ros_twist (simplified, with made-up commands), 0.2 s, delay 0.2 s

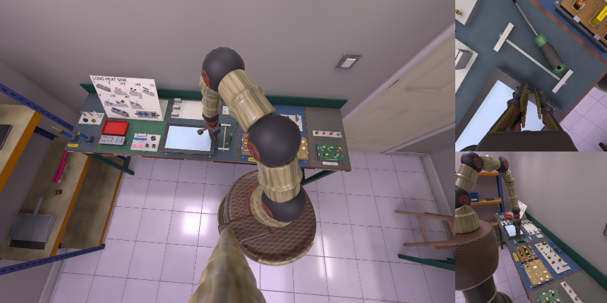R 521 126 40, 1 0 -100, -95 -32 -1, 16. Base. Camera 33 179 1054, 34 -10 -93, -27 -96 0

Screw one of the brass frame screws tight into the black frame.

twist: {linear: {x: -0.001, y: 0.001, z: -0.007}, angular: {x: 0.00, y: 0.00, z: -0.19}}
gripper: {position: 0.016}
cmd_vel: {linear: {x: 0.000, y: 0.000}, angular: {z: 0.00}}
